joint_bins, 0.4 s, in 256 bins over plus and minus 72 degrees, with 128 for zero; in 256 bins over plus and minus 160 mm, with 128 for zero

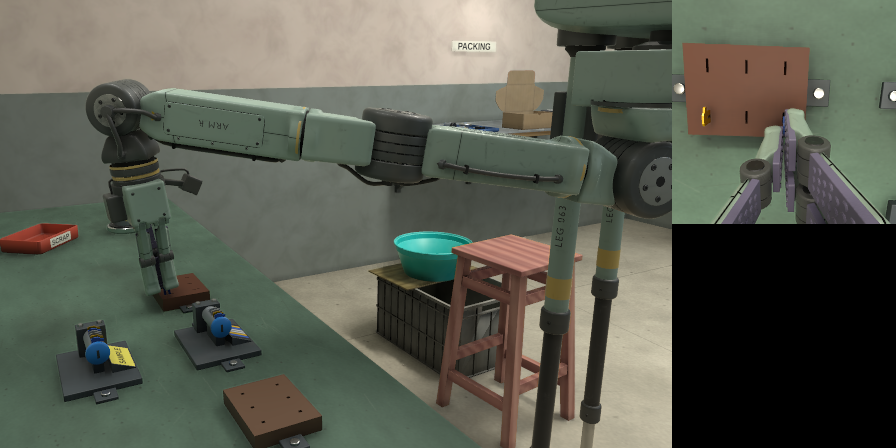R joints 33 98 89 18 85 104 145, 732 -465 864, -11 4 -99, 29 96 1, 0. Torso joints 586. Camera 1151 274 1158, -71 -66 -25, -68 73 0

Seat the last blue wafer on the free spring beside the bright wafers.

107 131 130 174 128 114 104 0 126
